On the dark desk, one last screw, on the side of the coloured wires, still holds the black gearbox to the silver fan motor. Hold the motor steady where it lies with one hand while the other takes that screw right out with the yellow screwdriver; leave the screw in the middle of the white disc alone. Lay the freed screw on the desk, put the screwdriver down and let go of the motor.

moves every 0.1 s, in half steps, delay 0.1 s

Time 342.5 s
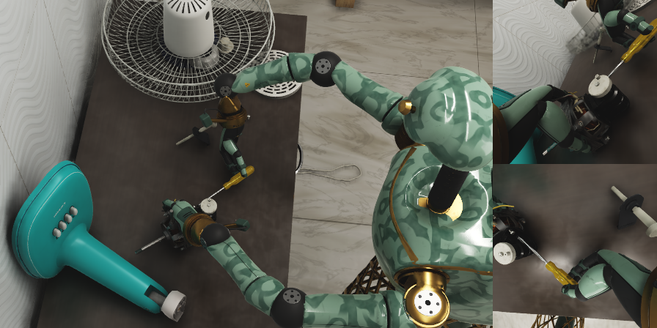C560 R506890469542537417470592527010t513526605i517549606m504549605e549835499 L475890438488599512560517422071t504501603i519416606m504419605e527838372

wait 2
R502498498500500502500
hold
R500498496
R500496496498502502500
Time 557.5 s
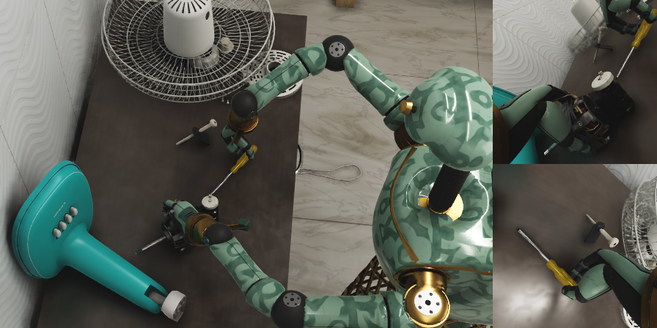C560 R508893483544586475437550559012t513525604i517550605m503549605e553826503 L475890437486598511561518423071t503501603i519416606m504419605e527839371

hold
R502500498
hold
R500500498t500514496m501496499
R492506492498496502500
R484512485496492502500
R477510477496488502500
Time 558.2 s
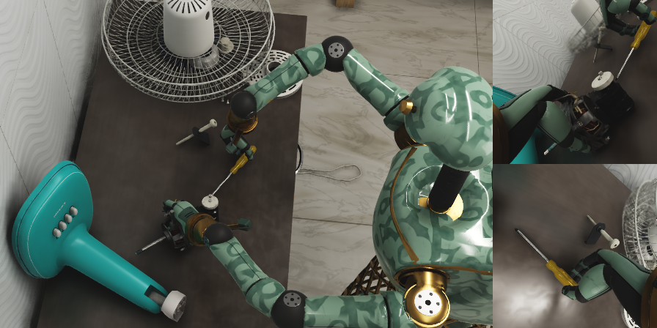C560 R508894483544586475436550558012t512525604i517550605m504550606e553826502 L475890437486598511561518423071t503501603i519416606m504419605e527839371

R473506469498488502500
R475504467502490500500
R479504469502494500500
R481502471500498500500
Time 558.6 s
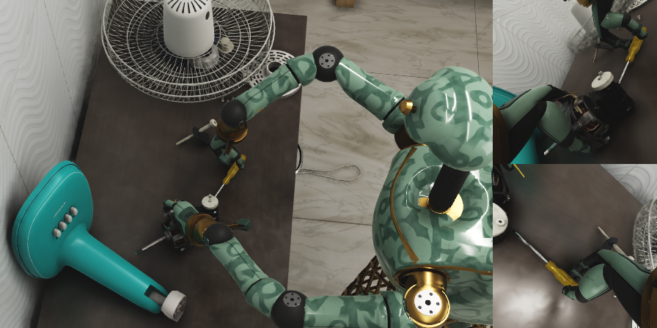C560 R502896477546586478431550552012t512525604i517550605m504550606e548828496 L475890437486598511561518423071t504501603i519416606m504419605e527839371

R485502475
R489500480
R491500480
R491500482
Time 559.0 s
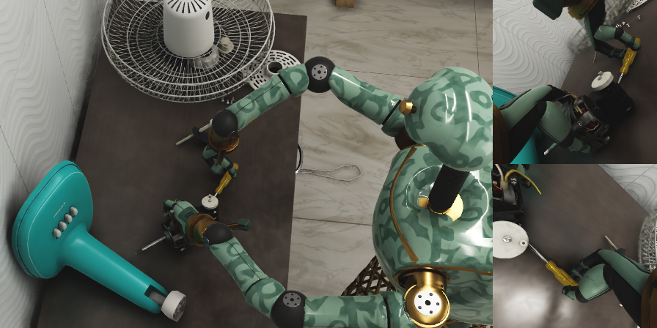C560 R498896472546586478430550551012t512525604i517550605m504550606e544829491 L475890437486598511561518423071t504501603i519416606m504419605e527839371

R492500486t502513496m500495498
R496500492
hold
hold
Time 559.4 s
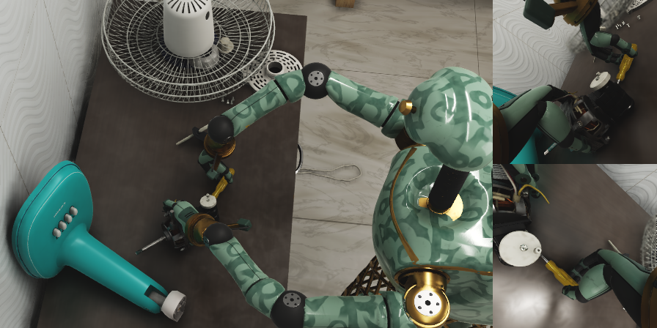C560 R496896469546586478430550551012t512525604i517550605m504550606e542830488 L475890437486598511561518423071t504501603i519416606m504419605e527839371

hold
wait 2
R502498500502502500500
R504500502502506500500
R504500502502508500500
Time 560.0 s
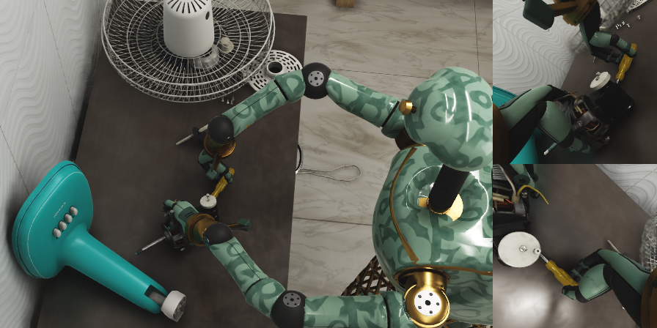C560 R496896469546586478431550552012t512525604i517550605m504550606e542830488 L475890437486598511561518423071t504501603i519416606m504419605e527839371

R506500502500512500500
R506500500500514500500
R504502498500514500500
R504502498500512500500
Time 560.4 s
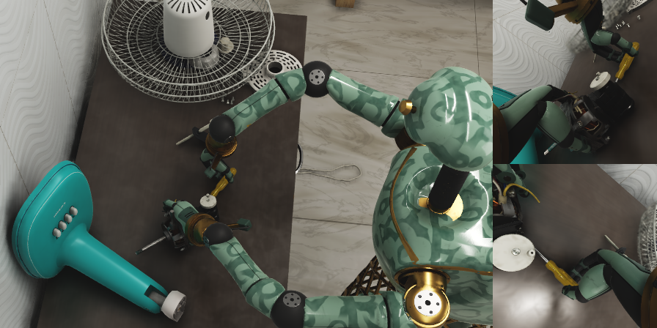C560 R497896470544586474436550559012t512525604i517550605m504550606e543829489 L475890437486598511561518423071t504501603i519416606m504419605e527839371

R504500500500512500500
R504500500500514500500
R504500500500514500500
R506500502500514500500
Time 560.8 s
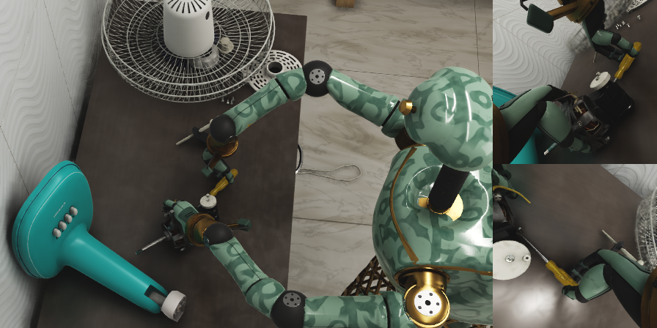C560 R498896470541586470442550565012t512525604i517550605m504550606e543829489 L475890437486598511561518423071t504501603i519416606m504419605e527839371

R506500502502514500500t503513496i500493498m500495497
R504500502502512500500
R502500500500506500500
R502500500
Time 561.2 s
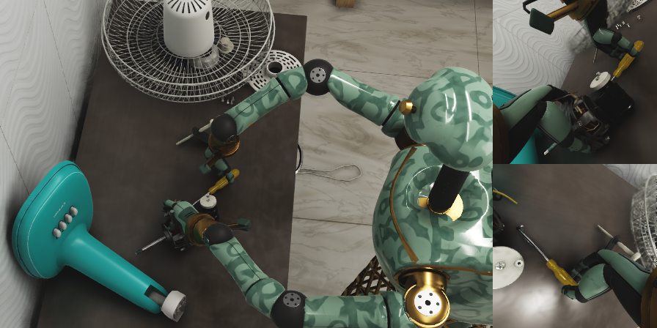C560 R498896470538586466449550570012t513525604i518550605m504549605e543829490 L475890437486598511561518423071t504501603i519416606m504419605e527839371

hold
hold
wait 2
R496500496
R492500492498500500500
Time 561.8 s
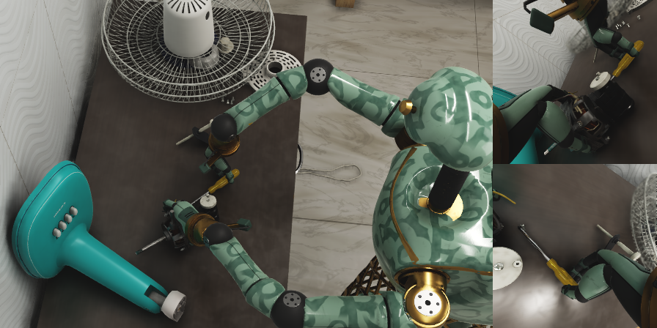C560 R498896470538586466449550570012t514525604i518550605m504549605e543829490 L475890437486598511561518423071t504501603i519416606m504419605e527839371

R494500486498508500500
R499500482500518500500
R503500484500524500500
R502500488500526500500
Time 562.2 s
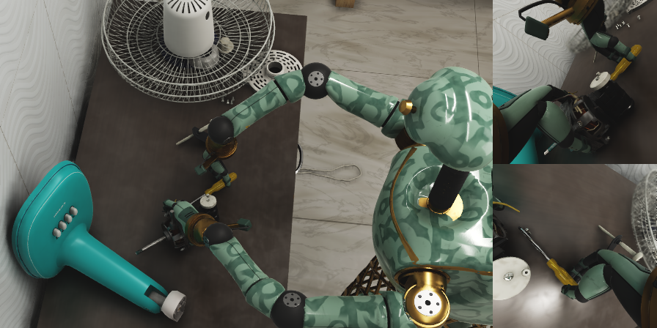C560 R497896468535586463454550573012t514525604i518550605m504549605e542829488 L475890437486598511561518423071t504501603i519416606m504419605e527839371

R504500492500526500500
R506500496500528500500t500513496m500496499
R506500502500526500500
R506500506500522500500
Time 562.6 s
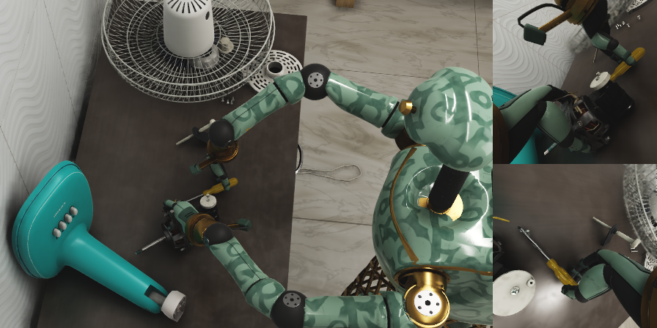C560 R497896466527586456469551581012t514525604i518550605m504549605e542829487 L475890437486598511561518423071t504501603i519416606m504419605e527839371

R508500508500520500500
R508500510500518500500
R506500510500512500500
R504500510500506500500
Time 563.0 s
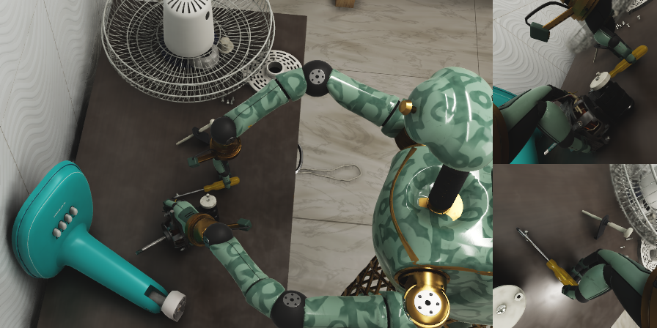C560 R498896467521586453481551584012t513525604i518550605m504549606e543828489 L475890437486598511561518423071t504501603i519416606m504419605e527839371

R504500506500504500500
hold
hold
hold
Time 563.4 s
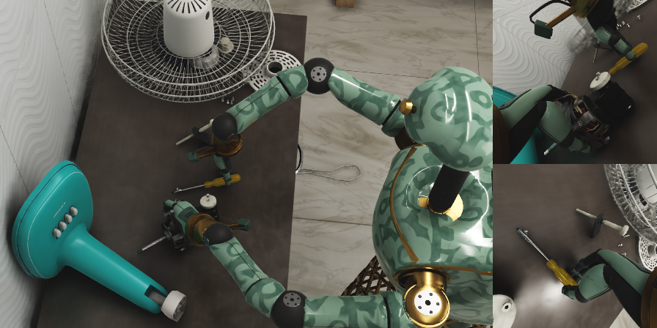C560 R498896469518586452486551585012t513525604i518550605m504549606e544828490 L475890437486598511561518423071t504501603i519416606m504419605e527839371

hold
hold
hold
hold
